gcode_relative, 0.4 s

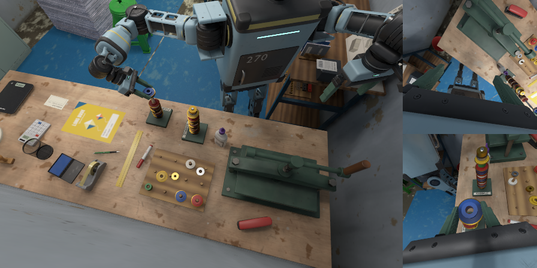R 110 -547 265, 17 69 -71, 97 -24 0, 47. L 427 61 495, 0 0 -100, 0 -100 0, 110. Base. Camera 694 -418 985, -42 7 -91, 20 98 -1

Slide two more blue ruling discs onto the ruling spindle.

T1 G91 G1 X-19.6 Y-2.8 Z-2.0 A-0.1 B-0.1 C0.1 S38.1
